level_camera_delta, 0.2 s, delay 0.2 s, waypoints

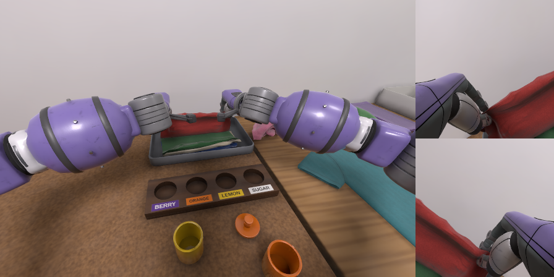R 60 272 531, -11 86 50, -18 -51 84, 0, tips 16 40 123, 22 51 125, 5 46 125, -13 47 121. L -137 265 489, -11 85 51, 18 52 -83, 0, tips 15 -45 123, 20 -56 126, 3 -50 125, -13 -47 121. Base. Head -11 35. Camera 366, 0 58 81, 100 0 0

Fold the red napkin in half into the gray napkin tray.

R505520470500500500500t504532483i497478489m501489493r500501500 L505525475499500500500t505468481i500523489m502511494r500499500 B500500500
